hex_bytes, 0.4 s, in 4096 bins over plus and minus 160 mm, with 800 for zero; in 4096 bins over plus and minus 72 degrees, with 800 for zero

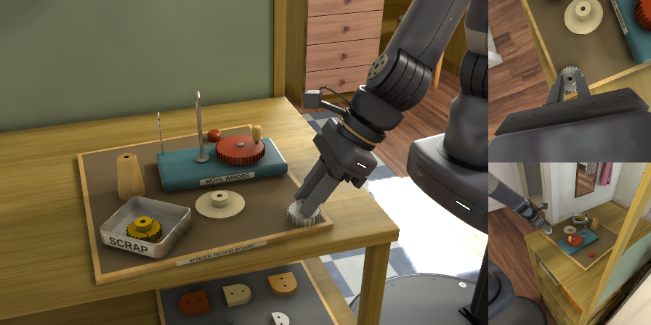R 85 459 677, -55 83 -9, -17 -1 99, 24. Base. Camera 499, -1 50 87, 100 2 0

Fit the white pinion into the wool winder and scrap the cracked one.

98E88A6747D97FE835DB4800800800
